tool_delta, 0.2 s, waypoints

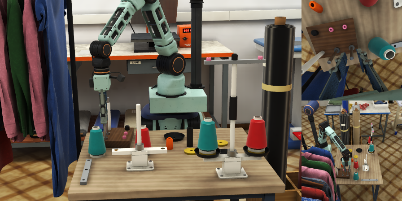R -203 528 1722, 0 100 0, 2 0 -100, 32. Base. Camera 656, -1 26 97, 100 2 0

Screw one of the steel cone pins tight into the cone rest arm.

R500499500500499499468 B500500500
